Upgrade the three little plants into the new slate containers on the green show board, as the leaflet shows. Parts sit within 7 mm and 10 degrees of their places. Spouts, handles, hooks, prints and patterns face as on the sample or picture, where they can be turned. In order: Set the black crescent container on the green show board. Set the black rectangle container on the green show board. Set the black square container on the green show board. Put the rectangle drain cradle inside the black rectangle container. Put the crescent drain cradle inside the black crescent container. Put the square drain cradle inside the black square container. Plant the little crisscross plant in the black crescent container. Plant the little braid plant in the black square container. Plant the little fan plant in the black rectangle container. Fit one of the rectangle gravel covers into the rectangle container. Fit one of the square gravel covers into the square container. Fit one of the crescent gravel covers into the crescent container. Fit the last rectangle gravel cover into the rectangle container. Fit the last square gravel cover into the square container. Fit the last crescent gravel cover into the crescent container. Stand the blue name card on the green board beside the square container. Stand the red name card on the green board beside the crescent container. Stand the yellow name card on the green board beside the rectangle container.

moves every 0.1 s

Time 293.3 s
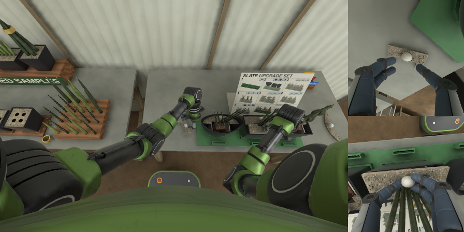C565 R633697323493599511400493501016t500484645i512519646m488516646e563656253 L521720342478598499549510413042t500530646i512471647m488471646e476640290

hold
Ri500489497m500490497
R498498499
hold
R498498499
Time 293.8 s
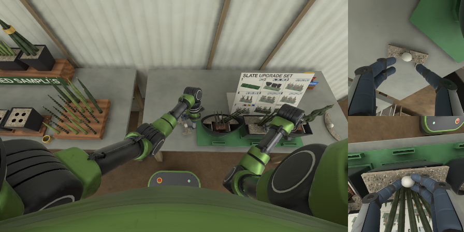C565 R633697323493599511400493501016t500484645i512519646m488516647e562656253 L521720342478598499549510413042t500530646i512471647m488471646e476640290

hold
hold
R499500500500499500500 L499503499
R499501502 L499508498500500499500
R499504504500498501500 L499515498
